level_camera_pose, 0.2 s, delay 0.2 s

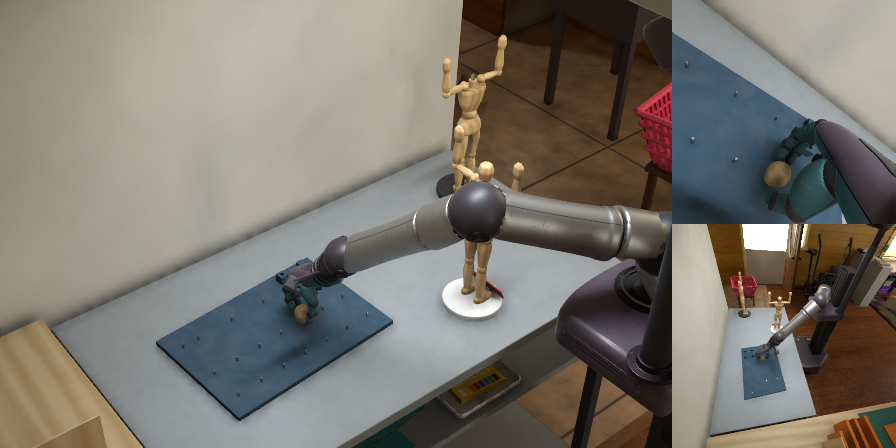R -66 1470 1619, -3 100 -2, -59 0 81, 38, tips 15 20 124, 24 74 125, 6 74 126, -10 40 66, -22 39 60. Base. Camera 1517, 0 61 79, 100 0 0
R484867655497600498441500581038t500500500i500500500m500500500r500500500l500500500 B500500500

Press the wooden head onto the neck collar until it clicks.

R483868655497600498441500581029t500504500i500496500m500494499
